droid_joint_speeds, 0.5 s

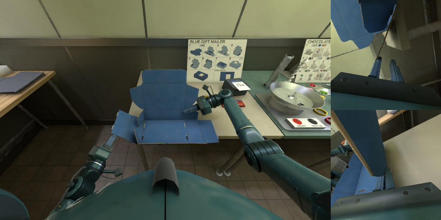R joints 42 15 -16 52 89 -93 104, 546 -107 59, -9 92 -39, 98 1 -22, 2. L joints -35 23 -6 125 -52 -8 128, 393 227 58, 98 -17 -10, 0 51 -86, 25. Torso joints 406. Base. Head 0 46. Camera 109 0 515, 70 0 -72, 0 -100 0

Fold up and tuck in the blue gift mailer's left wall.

[-0.14, 0.04, 0.03, 0.25, -0.02, 0.08, -0.07, 1.00, 0.20, -0.10, -0.51, 0.15, -0.09, -0.47, -0.19, 0.36, 0.001, 0.000, 0.000, 0.000, 0.00, 0.00]
